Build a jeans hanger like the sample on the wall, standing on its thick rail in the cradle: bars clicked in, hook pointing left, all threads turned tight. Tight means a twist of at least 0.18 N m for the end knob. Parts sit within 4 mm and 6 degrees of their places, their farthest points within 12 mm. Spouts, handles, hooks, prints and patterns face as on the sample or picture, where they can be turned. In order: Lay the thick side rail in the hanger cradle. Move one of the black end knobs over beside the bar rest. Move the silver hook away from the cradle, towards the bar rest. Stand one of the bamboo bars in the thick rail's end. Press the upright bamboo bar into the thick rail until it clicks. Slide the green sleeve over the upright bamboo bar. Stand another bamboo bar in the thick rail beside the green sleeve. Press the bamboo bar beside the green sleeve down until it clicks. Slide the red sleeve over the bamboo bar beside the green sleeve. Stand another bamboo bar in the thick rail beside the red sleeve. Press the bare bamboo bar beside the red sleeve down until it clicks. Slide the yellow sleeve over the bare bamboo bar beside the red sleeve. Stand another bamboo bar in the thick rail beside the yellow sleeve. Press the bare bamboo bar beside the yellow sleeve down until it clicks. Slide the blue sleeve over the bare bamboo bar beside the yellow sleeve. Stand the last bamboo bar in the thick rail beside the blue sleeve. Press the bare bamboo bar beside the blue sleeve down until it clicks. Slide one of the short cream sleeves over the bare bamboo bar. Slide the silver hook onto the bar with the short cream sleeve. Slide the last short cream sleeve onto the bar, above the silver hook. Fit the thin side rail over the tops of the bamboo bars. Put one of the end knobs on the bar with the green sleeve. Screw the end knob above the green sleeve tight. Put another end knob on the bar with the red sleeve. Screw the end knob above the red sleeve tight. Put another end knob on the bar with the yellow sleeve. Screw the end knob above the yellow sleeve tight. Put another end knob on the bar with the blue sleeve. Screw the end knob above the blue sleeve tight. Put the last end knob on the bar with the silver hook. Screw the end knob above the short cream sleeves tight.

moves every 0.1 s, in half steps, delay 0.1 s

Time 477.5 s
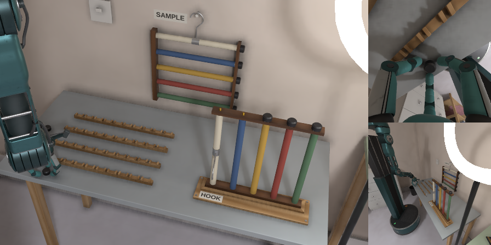C540 R391756491500600500507500400035t500475652i522513652m478513652e417665422

Rt500505500i496498500m504498500
Rt500504500i496498500m504498500
Rt500504500i496498500m504498500
Rt500504500i496498500m504498500
Rt500501500i499500500m501500500
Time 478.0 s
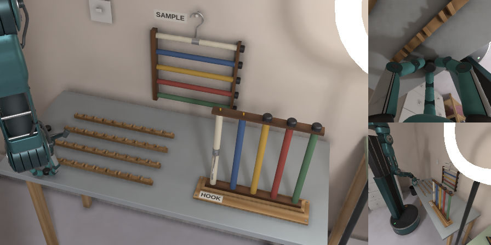C540 R391756491500600500507500400024t500480652i518510652m482510652e417665422

Rt500505497i492496496m508496496
Rt500511494i485491491m515491491
Rt500516492i480489488m520488488
R502492499t500514493i481489489m519489489
R502478499
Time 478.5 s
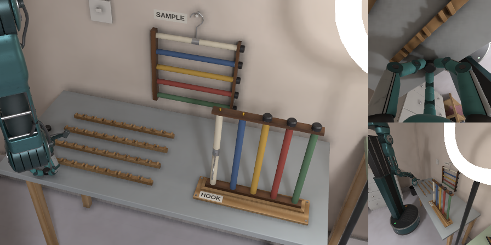C540 R391756491500600500507500400020t500483651i516509651m484509651e417665422

R500458500t500514493
R504442500500502500500i482490490
R521428501500508500500
R540420500500514500500
R561420501500522500500
